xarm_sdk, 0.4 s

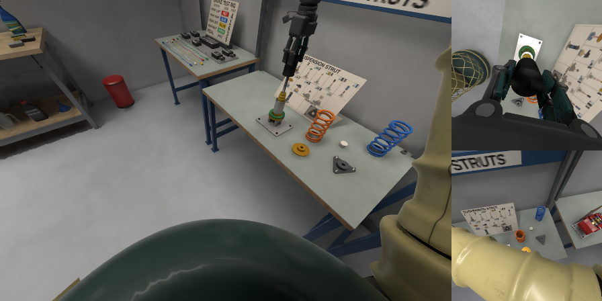R 894 -245 375, 0 0 -100, 61 -80 0, 51. Base. Camera 125 3 660, 64 4 -77, 6 -100 0
arm.set_servo_cartesian([894.4, -244.8, 374.7, 179.9, 0.2, 37.2])
arm.set_gripper_position(385)
base.move(0.0, 0.0, 0.0)

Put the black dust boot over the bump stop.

arm.set_servo_cartesian([893.4, -247.7, 318.5, 179.8, 0.2, 37.2])
arm.set_gripper_position(326)
